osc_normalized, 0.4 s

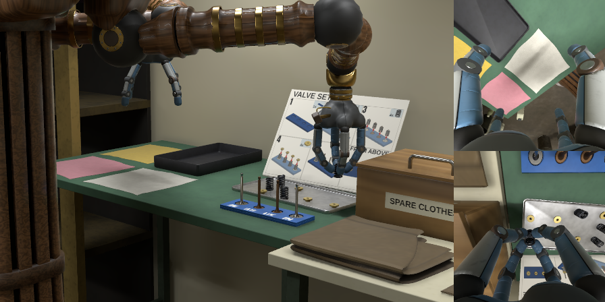R 670 -427 955, 1 -1 -100, 71 70 0, 19, tips 0 -19 179, 20 0 178, 0 19 179, -18 0 179. L 586 199 1094, 0 0 -100, 0 -100 0, 195, tips 0 110 179, 110 0 179, 0 -110 179, -110 0 179. Base. Camera -951 -1441 1377, 74 64 -20, 66 -75 0

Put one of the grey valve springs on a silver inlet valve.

[-0.421, 0.041, 0.163, 0.000, 0.000, 0.000, 0.96, 0.000, 0.000, 0.000, 0.000, 0.000, 0.000, 0.000, 0.000, 0.000, 0.000, 0.000, 0.000, 0.000, 0.000, 0.000, 0.000, 0.000, 0.000, -1.00, 0.000, 0.000, 0.000, 0.000, 0.000, 0.000, 0.000, 0.000, 0.000, 0.000, 0.000, 0.000, 0.000, 0.000, 0.000]
